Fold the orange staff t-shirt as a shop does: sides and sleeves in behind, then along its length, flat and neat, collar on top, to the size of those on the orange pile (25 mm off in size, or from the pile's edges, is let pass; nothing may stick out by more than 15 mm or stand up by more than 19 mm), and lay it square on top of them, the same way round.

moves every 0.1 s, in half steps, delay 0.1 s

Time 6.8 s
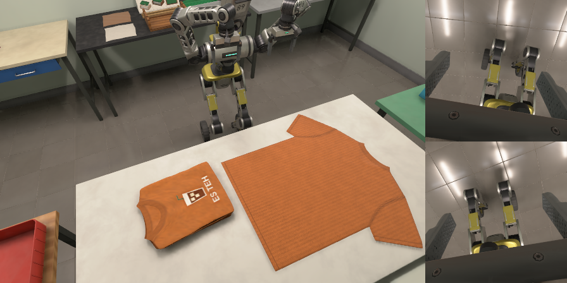C551 R508655495500600500403500476110e453622537 L578661519500600500403500476110e611628579

hold
B503500505
B510500518
B519501535
L504502499 B527501549
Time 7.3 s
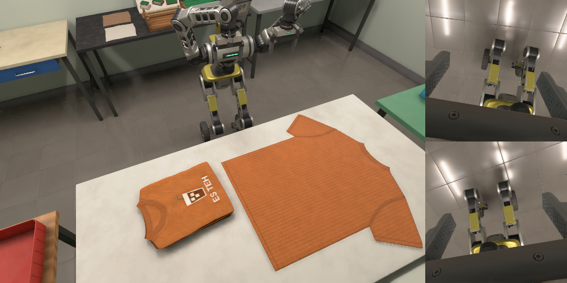C551 R514655491500600500404500471110e458622530 L583661518500600500404500471110e613628580

R504500499 B533502560
B536502565
B536502565
B532502560
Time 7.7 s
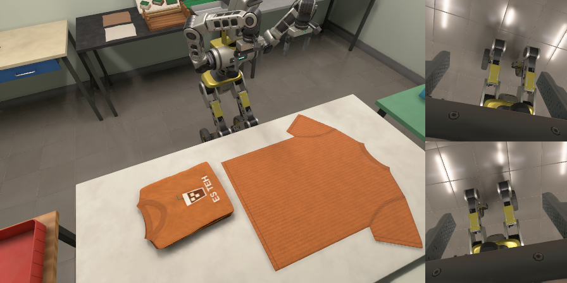C551 R539655478500600500411500454110e476622507 L602661519500600500411500454110e619629585

B527501550
B519501535
B510500518
R496500501
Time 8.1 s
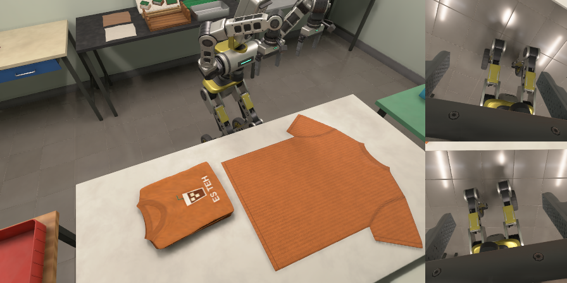C551 R555655474500600500417500444110e488622495 L612661521500600500417500444110e622629589

L496498499
hold
hold
hold
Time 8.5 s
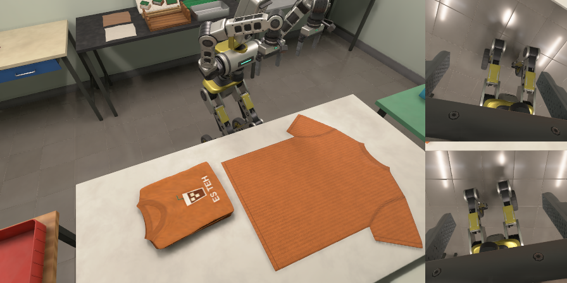C551 R554655474500600500417500444110e489622495 L612661521500600500417500444110e622628589

hold
R500498500 L500498500
R500488500e500488500 L500488500e500488500
R500474500e500472500 L500472500e500472500
R500458500e500460500 L500458500e500460500
R500450500e503458501 L500450500e497456499
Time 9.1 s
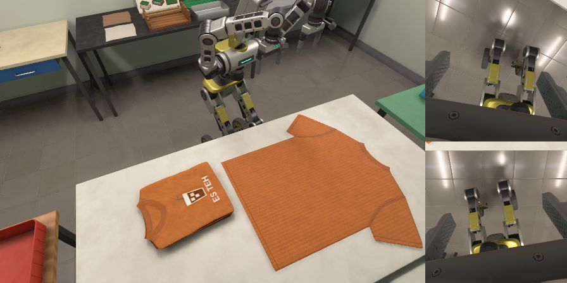C551 R554652474500600500417500444110e489619495 L612658521500600500417500444110e622626588

R500450500e504458501 L500450500e497456499
R500456500e502458499 L500456500e500458500
R500464500e497458499 L500466500e503460501
R500478500e496464499 L500478500e503468503
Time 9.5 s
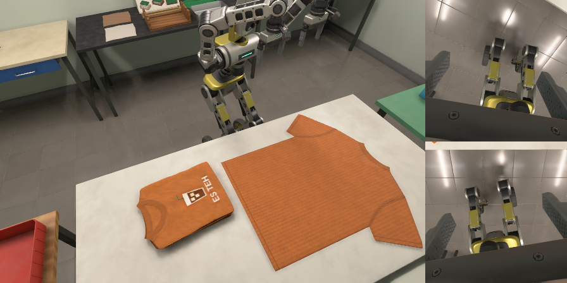C551 R554641474500600500417500444110e489609495 L612647521500600500417500444110e621616588

hold
hold
hold
hold
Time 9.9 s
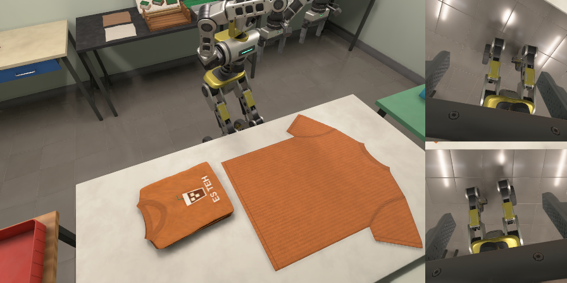C551 R554639474500600500417500444110e489605495 L612644521500600500417500444110e622612589

hold
R495504491500506500500e494506487 L500506494500506500500
R488508479500514500500e487512475 L500512487500514500500e514510485
R483512470500518500500e483516470 L498518482500518500500e520518478
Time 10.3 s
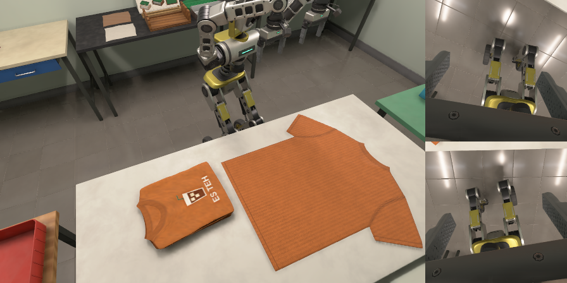C551 R553639472500600500415500448110e487606492 L612645519500600500415500448110e623613587

R481514470500520500500e483518470 L500518481500520500500e516516480
R479514469500522500500e484518472 L499520479500522500500
R477514465500522500500e482518472 L498520477500522500500
R478516461500524500500 L498522475500524500500
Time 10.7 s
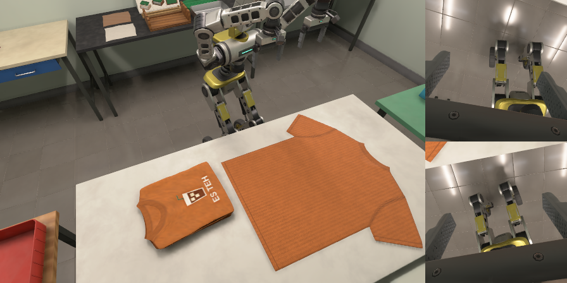C551 R549642465500600500407500462110e483610486 L611650515500600500407500462110e625616583

R476518460500526500500 L500524475500526500500
R475518458500528500500 L499526473500528500500
R472518457500530500500 L498526471500530500500
R471518453500532500500e483520476 L498528471500532500500
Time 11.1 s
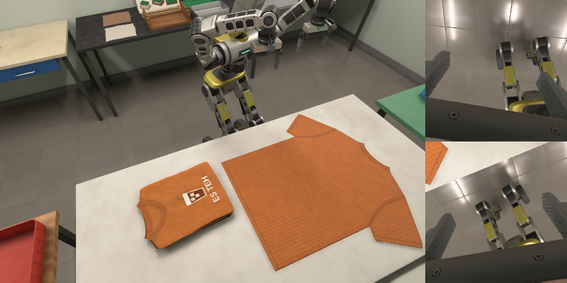C551 R544646457500600500402500480110e481612483 L611655510500600500402500480110e627617579

R470520451500532500500 L498530469500532500500
R470522449500532500500 L499530466498532501500
R469520447498532501500 L500530468498532501500e503512472
R467520448500534500500e486520479 L500532468500534500500e500510470
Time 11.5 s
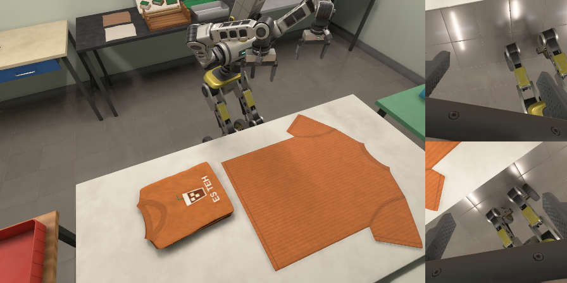C551 R536651444500600500400500508110e476617479 L611662502500600500400500508110e628621571

R467522448500536500500e486524477 L497532467500536500500
R467524446500536500500 L498532465500536500500
R467522448498534501500 L498532465500534500500
R469522447498534501500 L499532466500534500500
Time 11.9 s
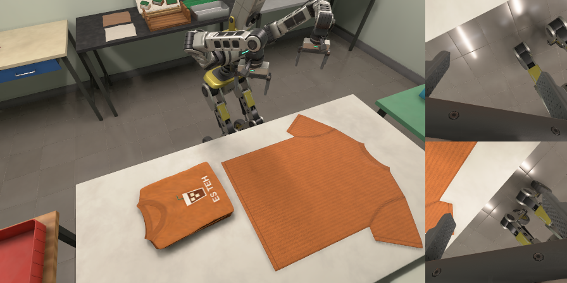C551 R529656433500600500406500534110e474621474 L610669495500600500406500534110e628625563

R468522445500534500500e497524480 L499532466500534500500
R467522446500534500500e498526477 L499532466500534500500
R467522448500534500500 L497530467498534501500
R470520451500534500500 L498530469498534501500
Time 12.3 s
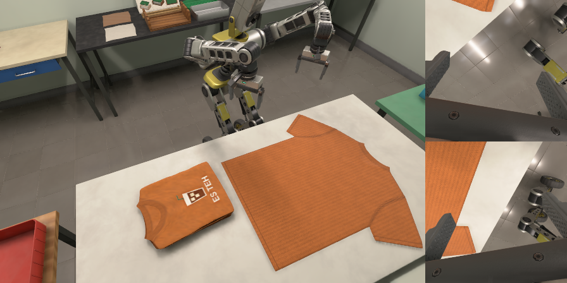C551 R523660423500600500416500554110e473625471 L610675488500600501416499555110e628629558

R471520453500532500500 L500530470500532500500
R471520453498530501500e507524483 L500528468499530498500e493512473
R471520453498530501500 L498526471500530500500e489512474
R472518457500528500500 L499526473500528500500
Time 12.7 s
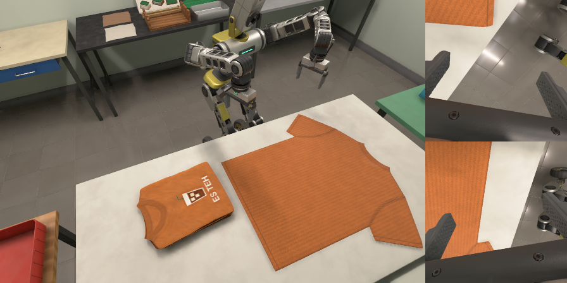C551 R515665411500600500434500575110e475631467 L610682481500600500434500575110e627634550

R476516460500526500500 L500526475500526500500
R478516461500526500500 L498524475500526500500
R479516463498524501500 L498522477500524500500
R480514467498522501500 L499520479498522501500
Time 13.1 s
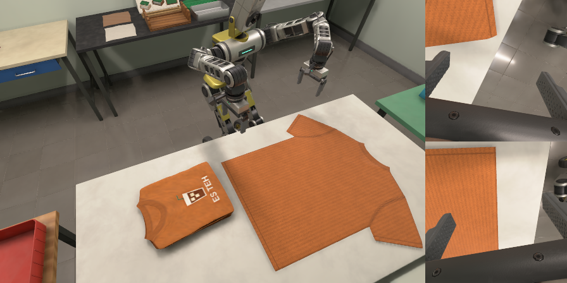C551 R510669402500600500450500587110e479634464 L610688475500600501450499587110e625638545

R481512470500520500500 L500518481498520501500
R484512472500518500500 L500514481500518500500
R485510475500514500500 L499514484499514498500
R491506486501508502500 L499508492499508498500
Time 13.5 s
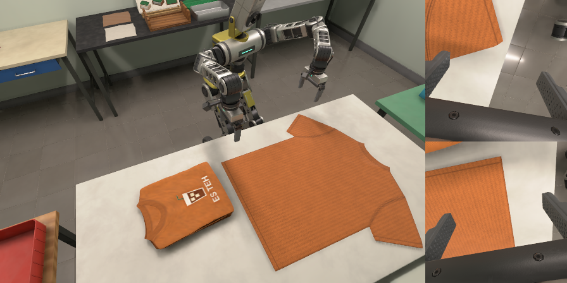C551 R507671396501600500462500593110e485639461 L609691471500600500462500593110e624641542

hold
hold
hold
hold
hold
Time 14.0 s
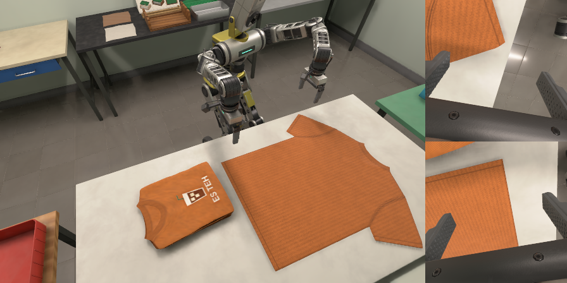C551 R506672396500600500463500593110e487639461 L609691471500600500464500593110e624641542

R500512500500500500460 L500508500500500500460
R500526500500500500460 L502518499500500500460
R499534498500500500460 L501524497500500500460
R499538498499500498467 L502526499500500500470
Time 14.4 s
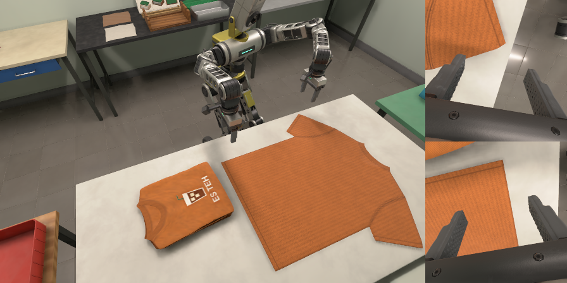C551 R506675396500600500463500593068e484640461 L610694471500600500464500593070e624642541

R500544500 L502528499e504506499
R500548500e468522492 L501532497e503508497
R499552498e471530491 L501534497e503512497
R499556498 L501538497e505516496
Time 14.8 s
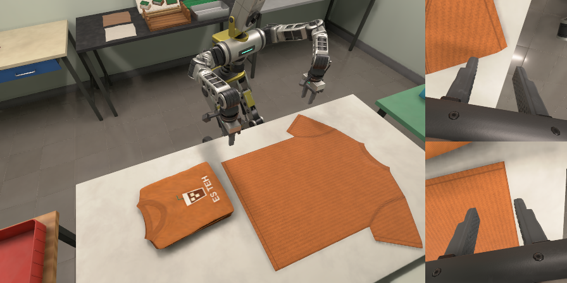C551 R506687395500600500463500593045e476644460 L610702470500600500464500593045e625645541

R497558499 L502538499e505516496
R497560499 L502540499e505518496
R499562498 L503540497e505518496
R499562498e485528493 L503540497e502518495
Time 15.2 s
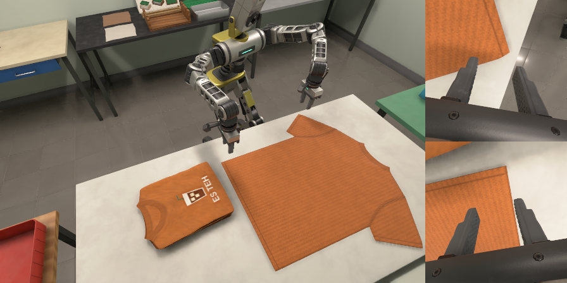C551 R506698395500600500463500593045e473648459 L610709470500600500464500593045e626648540

R499560498e487534492 L502540499e502518495
R497560499 L501540497e502520495
R499558498 L503540497e502520495
R499556498 L503538497e503520497
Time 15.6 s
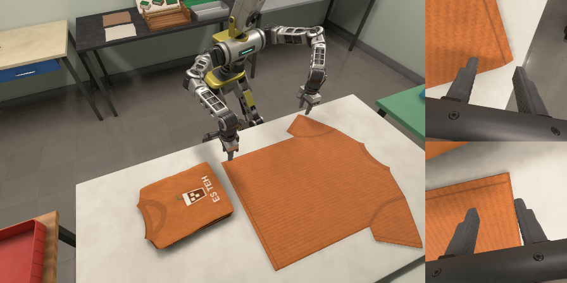C551 R506713395500600500463500593045e470655457 L611719469500600500464500593045e627653539

R497554499 L502534499e502518495
R498550501 L501532497e501516497
R500544500 L500530500e498510494
R499540498 L502526499e501514496
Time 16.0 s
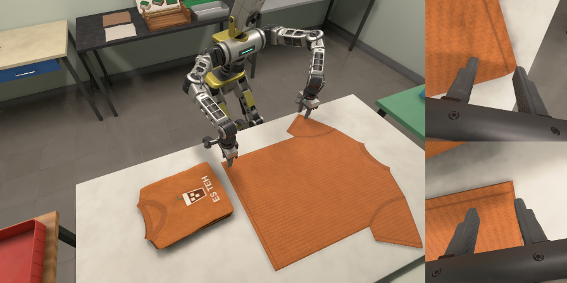C551 R505723395500600500463500593045e469658457 L611726469500600500464500593045e627656538

R499536498 L502522499e501514496
R500530500 L502520499e499508496
R500516500 L499512498e500506500
R500504500 Le500502500
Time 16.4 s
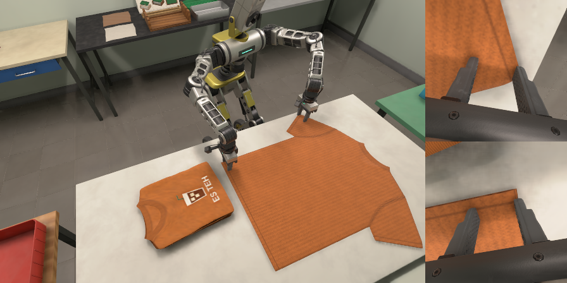C551 R505730394500600500463500593045e470662456 L611730469500600500464500593045e627658537

hold
hold
R500502500 L500502500
R500504500 L500504500
R501506497 L500506500
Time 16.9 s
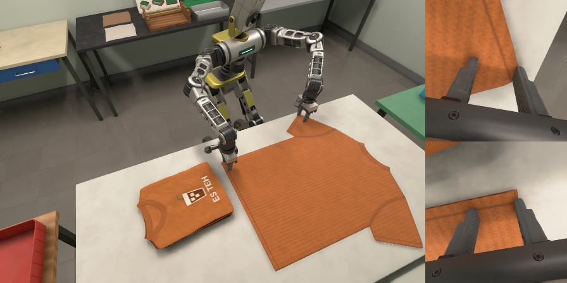C551 R505730394500600500463500593045e470662456 L611731469500600500464500593045e627659537

R501508497 L500508500
R499508498 L500510500
R500510500 L500512500
R500510500501500502500
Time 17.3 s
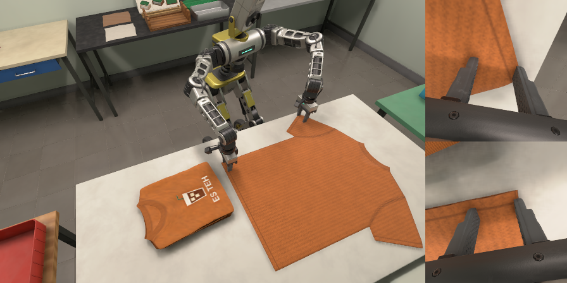C551 R505731394501600500463500593045e470662456 L611731469500600500464500593045e627659537

hold
hold
hold
R500506500502500499497 L502508499500500500497
R500504500 L502506499
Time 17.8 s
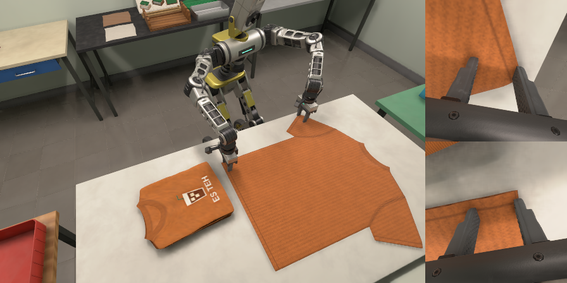C551 R505731394500600499463501593045e471662456 L611731469500600500464500593045e627659537

L500504500500500500497
R498504501501500502497
L501504502502500499497
R498504501502500499497
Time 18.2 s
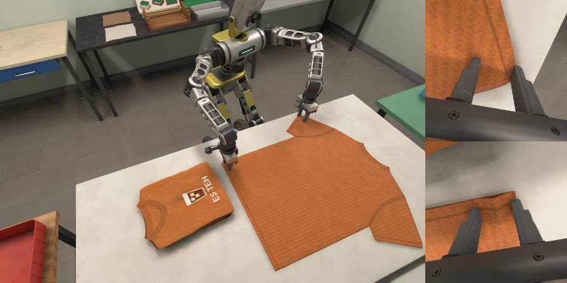C551 R505731394500600499463501593039e470662456 L611731469500600499464500593039e627659537

L500506500500500500497
R498504501501500502497
R498504501501500502500 L501504502500500500497
R500504500500500500497
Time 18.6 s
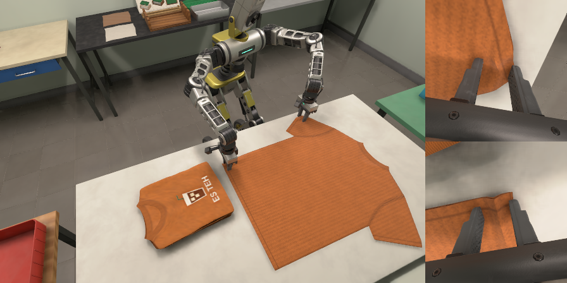C551 R505731394500600500463500593033e471662456 L612731469500600500464500593031e627659537

L500504500502500499497
R498504501503500501497
L500506500500500500497
R498504501500500500497
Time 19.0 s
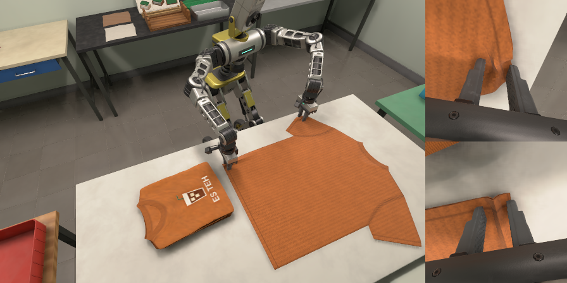C551 R505731394500600500463500593027e471662456 L612731469500600500464500593028e627659537

R498504501500500500500 L501504502501500502497
R498504501501500502497
L500506500500500500497
R498504501500500500497
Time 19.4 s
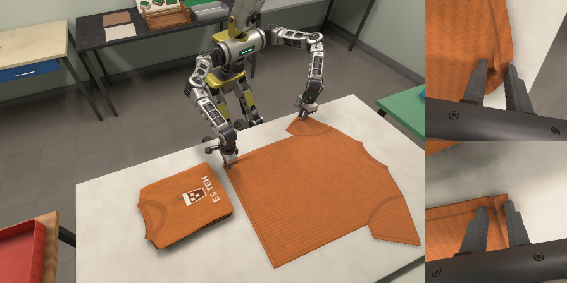C551 R505731394500600500463500593022e471662456 L612731469500600500464500593020e627659537

L501504502502500499497
R500504500502500499497
L500506500500500500497
R498504501501500502497
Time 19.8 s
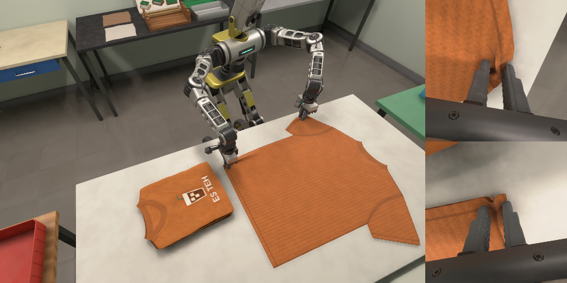C551 R505731394500600500463501593016e470662456 L612731469500600500464500593017e627659537

L501504502500500500497
R498504501500500500497
L500506500502500499497
R498504501503500501497
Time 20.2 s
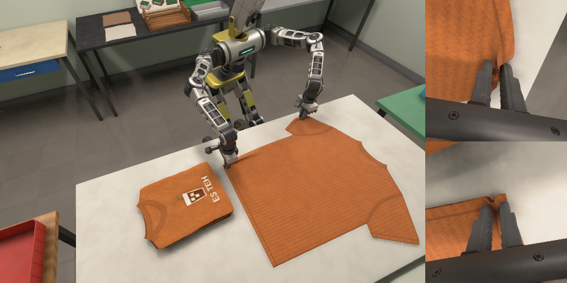C551 R505731394500600499463501593011e470662456 L612731469500600499464501593008e627659537

L501504502500500500497
R500504500500500500497
hold
hold
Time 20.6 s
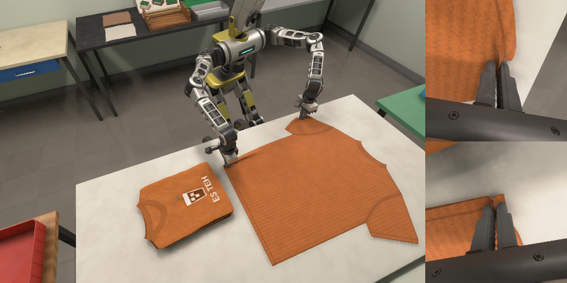C551 R505731394500600500463500593005e470662456 L612731469500600499464501593004e627659537

L500506500503500501500
L498506501503500501507
R498504501501500502507
R499502503501500502504 L499502503500500500504
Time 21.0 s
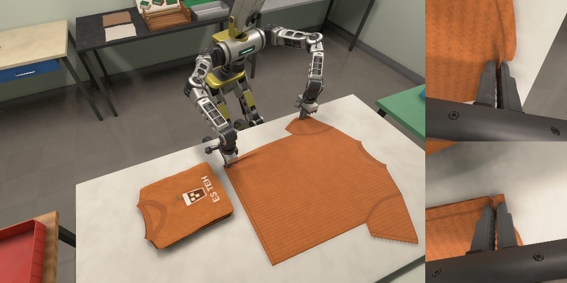C551 R505731394500600500463500593005e471662456 L612731469500600500464500593005e627659537

R498496505 L498496507
R494488508 L497490510
R494486513 L494486513
R494488515 L494488515
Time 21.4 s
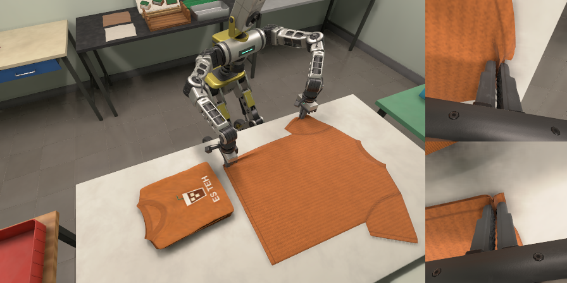C551 R505730395499600500463500593005e469662456 L611730470500600500464500593004e628658538

R493494517 L493494517
R493496517 L492496520
R492498520 L493498522
R491498522 L493498522e506484513
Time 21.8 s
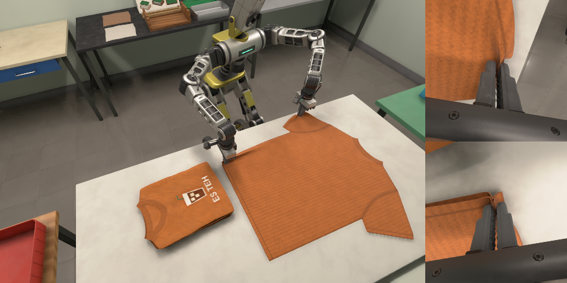C551 R503728399499600500463500593005e463660458 L610728474500600500464500593004e631656542

R489496523 L491498524e506484513
R490496525 L490496525
R490498527 L490498527
R489500529 L489498529
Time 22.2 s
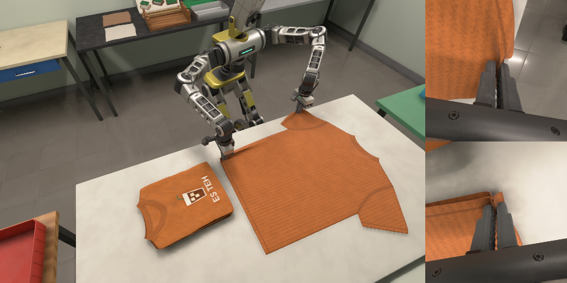C551 R502727403500600500463500593005e458659460 L608727479500600500464500593004e632653544

R487498530e465512514 L488498532
R488498532 L486498532
R486500534 L488498532
R488498534 L486498534
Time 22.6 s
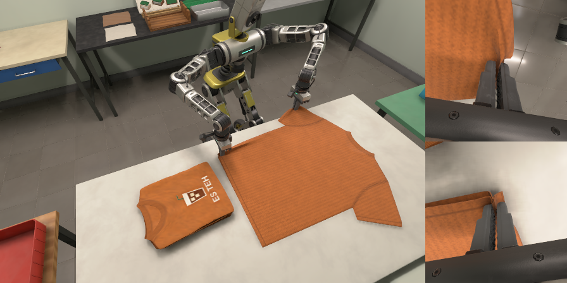C551 R499727411500600500463500593005e449661464 L605727486500600500464500593004e635651549

R486498534 L487500536
R485498535 L485500537e506486517
R485500537 L485498537
R485500537 L485498537
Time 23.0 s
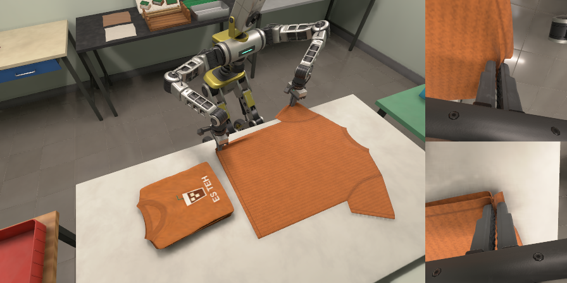C551 R496727418500600500463500593005e444662467 L602727493500600500464500593004e637650553

R486498539 L487500536
R484498539 L485500537
R485500537 L485500537
R485500535 L485500537
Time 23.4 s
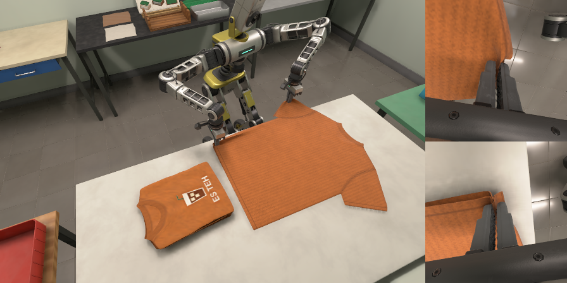C551 R493726426500600500463500593005e437664471 L599727501500600500464500593004e639648557

R486500534 L486500534
R486500534 L486500534
R486500534 L488500534e499488511
R488500532 L488500532e502488512
